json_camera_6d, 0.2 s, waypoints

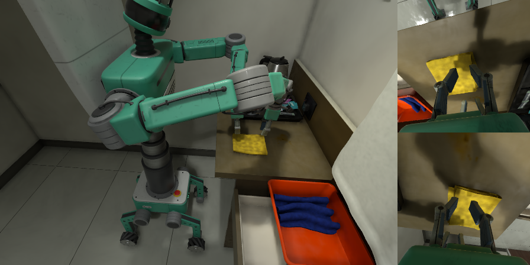R 296 -8 888, -8 77 64, -9 63 -77, 26. L 177 -15 900, 14 77 62, 9 -64 77, 27. Base. Camera 1400, -1 -77 -64
{"right": {"position": [0.296, -0.008, 0.888], "rotation": [0.993, 0.115, -0.018, -0.087, 0.632, -0.770], "gripper": 0.026}, "left": {"position": [0.177, -0.015, 0.900], "rotation": [-0.985, 0.052, 0.163, 0.093, -0.637, 0.766], "gripper": 0.027}, "base": [0.000, 0.000, 0.000]}

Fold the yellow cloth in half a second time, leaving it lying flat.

{"right": {"position": [0.297, -0.003, 0.894], "rotation": [0.993, 0.115, -0.018, -0.087, 0.632, -0.770], "gripper": 0.026}, "left": {"position": [0.177, -0.010, 0.905], "rotation": [-0.985, 0.052, 0.163, 0.093, -0.636, 0.766], "gripper": 0.027}, "base": [0.000, 0.000, 0.000]}
